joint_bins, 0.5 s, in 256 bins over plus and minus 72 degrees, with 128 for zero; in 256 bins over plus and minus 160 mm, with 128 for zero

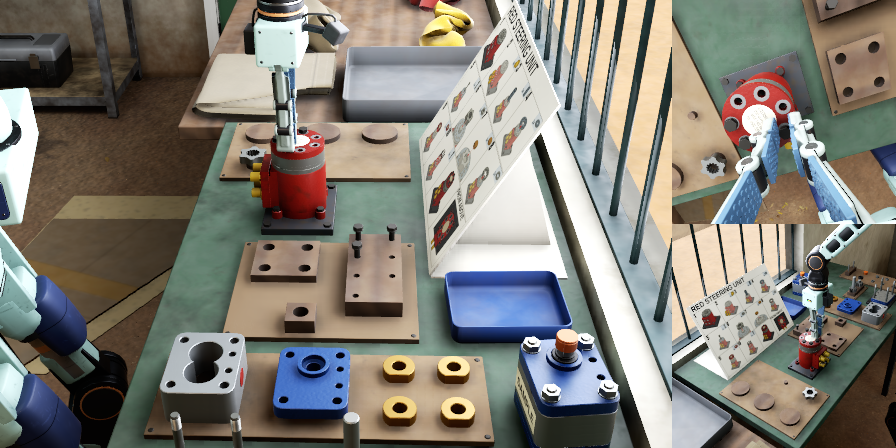R joints -11 25 -8 113 6 42 17, 467 31 969, -1 0 -100, -31 -95 0, 13. Torso joints 401. Base. Camera 314 -1096 1527, 16 83 -53, 98 -21 -2

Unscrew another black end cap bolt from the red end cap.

110 129 106 131 143 128 213 53 128 128 128 128
